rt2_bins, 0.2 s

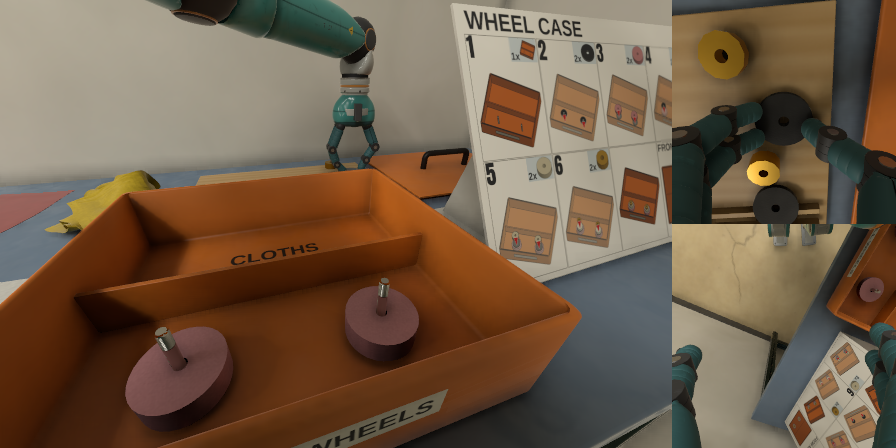R 293 -83 343, 0 0 -100, 0 100 0, 126, tips 0 -75 146, 12 74 147, -12 74 147. L 602 441 27, 0 0 -100, 81 -58 0, 29, tips 0 22 145, 12 -25 147, -12 -23 146. Base. Head 45 30. Camera 172 64 198, 61 61 -50, 71 -71 0

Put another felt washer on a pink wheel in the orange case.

0 128 128 128 128 128 128 0 128 128 128 128 128 128 128 128 128 128 128 130 128 128 128 230 128 128 128 128 128 128 128 129 128 128 128 128 128 128
